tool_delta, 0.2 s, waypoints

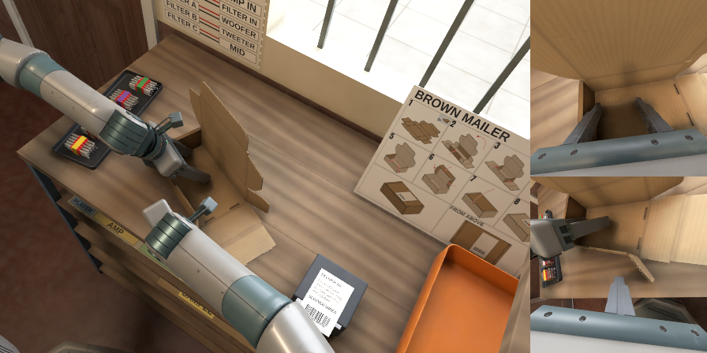R -133 854 412, -18 86 48, 55 49 -68, 0. L -89 868 600, 47 83 31, 56 0 -83, 79. Base. Camera 888, 8 83 55, 100 -10 0

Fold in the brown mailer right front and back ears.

R514478516500502504501 L511475521497499503501
